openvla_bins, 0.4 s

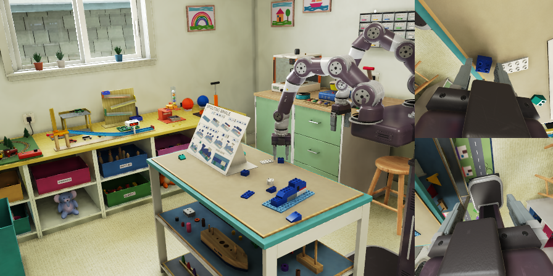R 687 -59 1909, 5 95 31, 85 -20 49, 94. L 376 98 1888, 5 95 31, -98 -1 17, 49. Base. Camera 731, -5 -95 -31

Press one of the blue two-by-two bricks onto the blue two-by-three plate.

128 128 128 128 128 128 255 128 135 131 127 128 127 134 128 128 128
